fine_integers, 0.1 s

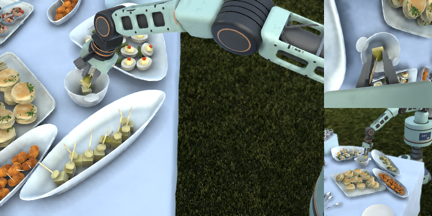R 384 -741 851, 23 -29 -93, 36 -86 36, 19. Camera 913 254 1866, -44 -55 -71, -79 61 2
38365,-74081,85111,27303,5714,2348,1856

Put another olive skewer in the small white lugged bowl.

37749,-75638,84546,27124,5332,2264,1760
